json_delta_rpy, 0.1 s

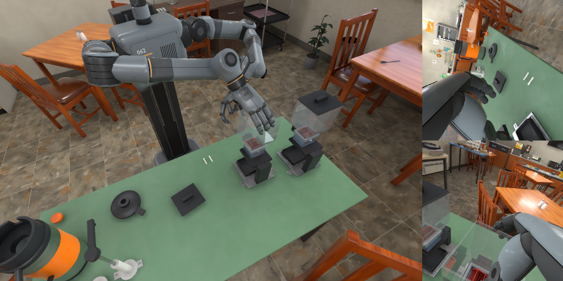R 606 158 344, 3 33 -94, 99 -13 -1, 96, tips 17 -13 121, 29 108 122, 6 106 125, -18 109 120. L 456 168 224, 54 -6 -84, 11 99 0, 71, tips 17 -3 124, 28 -90 125, 6 -90 124, -13 -40 66. Base. Camera 974 -253 840, -57 32 -76, 55 83 -7

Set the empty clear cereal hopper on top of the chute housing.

{"right": {"position": {"x": -0.3, "y": -0.1, "z": -0.9}, "thumb": {"thumb_x": 1.4, "thumb_y": -6.6, "thumb_z": -1.0}, "index": {"index_x": -1.0, "index_y": 4.7, "index_z": -1.3}, "middle": {"middle_x": 0.0, "middle_y": 7.1, "middle_z": -1.0}}}
